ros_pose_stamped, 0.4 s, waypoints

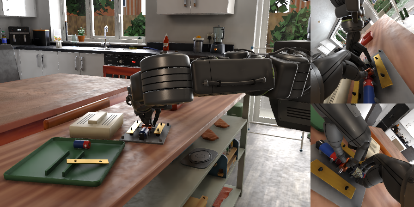R 535 149 29, 0 0 -100, 87 49 0, 18, tips 13 25 104, 20 56 105, 5 56 105, -8 34 49, -18 34 44. L 506 197 41, 23 -27 -94, -60 72 -35, 2, tips 13 -33 104, 20 -48 106, 5 -47 105, -9 -34 56, -18 -33 50. Camera -144 932 346, 62 -75 -23, -76 -64 1
right_pose: {position: {x: 0.5352, y: 0.1492, z: 0.0291}, orientation: {x: -0.503, y: -0.865, z: 0.000, w: 0.001}}
right_gripper: {position: 0.0185}
right_thumb: {thumb_x: 0.0127, thumb_y: 0.0247, thumb_z: 0.1043}
right_index: {index_x: 0.0202, index_y: 0.0557, index_z: 0.1052}
right_middle: {middle_x: 0.0053, middle_y: 0.0558, middle_z: 0.1054}
right_ring: {ring_x: -0.0078, ring_y: 0.0340, ring_z: 0.0487}
right_little: {little_x: -0.0177, little_y: 0.0341, little_z: 0.0437}
left_pose: {position: {x: 0.5062, y: 0.1968, z: 0.0412}, orientation: {x: -0.335, y: 0.925, z: -0.166, w: 0.062}}
left_gripper: {position: 0.0024}
left_thumb: {thumb_x: 0.0125, thumb_y: -0.0326, thumb_z: 0.1044}
left_index: {index_x: 0.0197, index_y: -0.0480, index_z: 0.1057}
left_middle: {middle_x: 0.0053, middle_y: -0.0472, middle_z: 0.1052}
left_ring: {ring_x: -0.0088, ring_y: -0.0336, ring_z: 0.0556}
left_little: {little_x: -0.0182, little_y: -0.0328, little_z: 0.0499}

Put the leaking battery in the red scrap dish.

right_pose: {position: {x: 0.5356, y: 0.1499, z: 0.0629}, orientation: {x: -0.503, y: -0.865, z: 0.000, w: 0.001}}
right_gripper: {position: 0.0034}
right_thumb: {thumb_x: 0.0149, thumb_y: 0.0469, thumb_z: 0.0954}
right_index: {index_x: 0.0182, index_y: 0.0439, index_z: 0.1014}
right_middle: {middle_x: 0.0043, middle_y: 0.0439, middle_z: 0.1006}
right_ring: {ring_x: -0.0078, ring_y: 0.0345, ring_z: 0.0478}
right_little: {little_x: -0.0175, little_y: 0.0341, little_z: 0.0435}
left_pose: {position: {x: 0.5062, y: 0.1970, z: 0.0383}, orientation: {x: -0.332, y: 0.928, z: -0.162, w: 0.058}}
left_gripper: {position: 0.0129}
left_thumb: {thumb_x: 0.0106, thumb_y: -0.0234, thumb_z: 0.1063}
left_index: {index_x: 0.0200, index_y: -0.0485, index_z: 0.1057}
left_middle: {middle_x: 0.0054, middle_y: -0.0500, middle_z: 0.1073}
left_ring: {ring_x: -0.0089, ring_y: -0.0337, ring_z: 0.0554}
left_little: {little_x: -0.0180, little_y: -0.0328, little_z: 0.0499}
